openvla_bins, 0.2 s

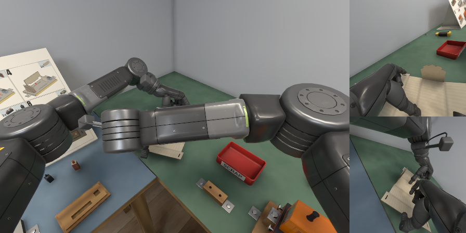R -70 80 496, 3 68 73, 26 -71 65, 35, tips 16 12 110, 16 80 110, 6 44 74, -10 40 66, -21 39 60. L 17 4 600, 24 91 35, -93 32 -18, 71, tips 15 12 123, 15 -103 125, 6 -44 74, -10 -40 66, -22 -39 60. Base. Head 4 30. Camera 408, -1 -77 -64

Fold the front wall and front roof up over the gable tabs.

131 113 123 150 134 137 83 128 128 128 128 128 128 128 128 128 128 128 128 128 128 128 128 128 128 128 128 128 184 128 128 128 128 128 128 128 128 128 128 128 128 128 128 128 128 128 128 128 128
